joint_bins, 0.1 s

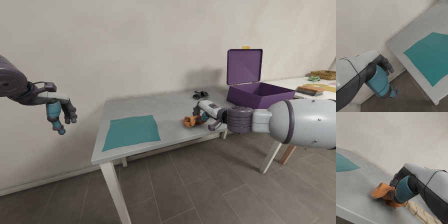R joints -34 103 61 124 10 -42 88, 792 -343 870, 59 4 -81, 81 5 59, 0, tips 22 51 151, 30 71 154, 7 69 154. L joints 122 58 -68 111 65 -82 47, 791 258 934, 1 0 -100, -100 6 -1, 56, tips 21 -20 153, 30 -96 155, 5 -96 155. Torso joints 235. Base. Head -16 28. Camera 279 -25 1209, 85 -24 -47, -28 -96 0

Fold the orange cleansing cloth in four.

131 127 126 130 136 127 122 0 128 128 128 128 128 128 128 128 128 128 128 128 128 128 128 128 120 128 128 128 128 128 128 128 128 128 128 128 128 128 128 128
